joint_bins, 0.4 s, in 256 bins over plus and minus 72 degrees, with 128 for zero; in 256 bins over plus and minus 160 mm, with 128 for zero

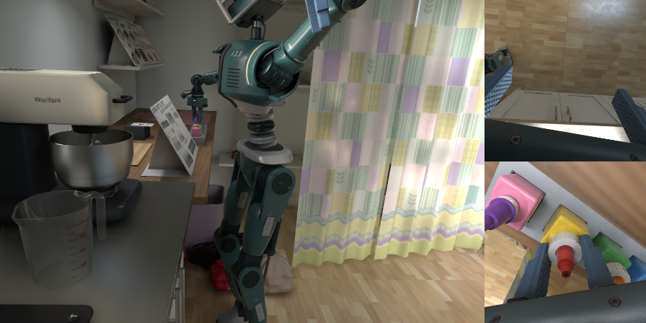R joints 93 135 -109 110 -98 75 -55, 103 -596 966, 0 0 -100, 51 -86 0, 32. L joints 27 141 -27 80 -63 116 -59, 143 607 1383, -29 13 -95, 42 91 0, 110. Torso joints 495. Base. Camera 533 1240 1321, -34 -89 -30, -94 34 5

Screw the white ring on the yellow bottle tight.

133 129 127 128 125 132 209 52 128 128 128 128 128 128 128 255 128 128 128 128
